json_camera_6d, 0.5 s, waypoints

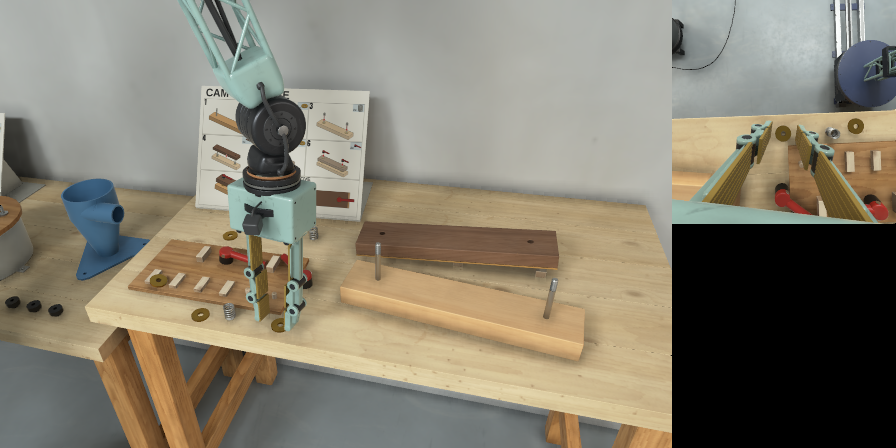R -105 152 919, -2 90 44, -90 -21 38, 48. Camera 1490, -4 -84 -55
{"arm": {"position": [-0.105, 0.152, 0.919], "rotation": [-0.436, 0.386, -0.813, -0.900, -0.210, 0.382], "gripper": 0.048}}

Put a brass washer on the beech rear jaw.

{"arm": {"position": [-0.104, 0.168, 0.928], "rotation": [-0.436, 0.387, -0.812, -0.900, -0.207, 0.384], "gripper": 0.048}}
